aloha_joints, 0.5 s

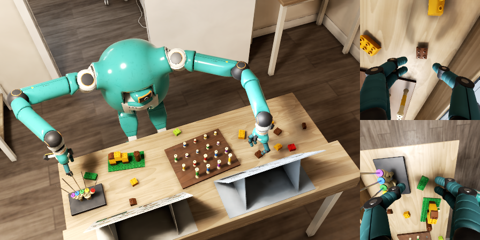R joints 77 103 -50 113 102 -85 -147, 428 -400 914, 0 0 -100, -100 -1 0, 60, tips 0 -39 145, 12 38 146, -12 38 147. L joints 79 82 -56 69 -88 86 26, 550 509 837, 0 0 -100, 94 35 0, 52, tips 0 35 145, 12 -34 146, -12 -34 147. Torso joints 402. Base. Camera 1414 -35 2362, -60 11 -79, 26 96 -6
[1.382, 1.429, -0.975, 1.197, -1.540, 1.496, 0.459, 0.41, 0.000, 0.035, 0.145, 0.012, -0.034, 0.146, -0.012, -0.034, 0.147, 1.344, 1.792, -0.880, 1.979, 1.780, -1.492, -2.562, 0.47, 0.000, -0.039, 0.145, 0.012, 0.038, 0.146, -0.012, 0.038, 0.147, 0.402, 0.000, 0.000, 0.000]

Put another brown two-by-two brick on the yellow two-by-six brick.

[1.355, 1.409, -0.984, 1.161, -1.551, 1.455, 0.436, 0.42, 0.000, 0.035, 0.146, 0.012, -0.034, 0.147, -0.012, -0.034, 0.147, 1.344, 1.791, -0.880, 1.978, 1.780, -1.493, -2.562, 0.48, 0.000, -0.040, 0.145, 0.012, 0.038, 0.146, -0.012, 0.038, 0.146, 0.402, 0.000, 0.000, 0.000]
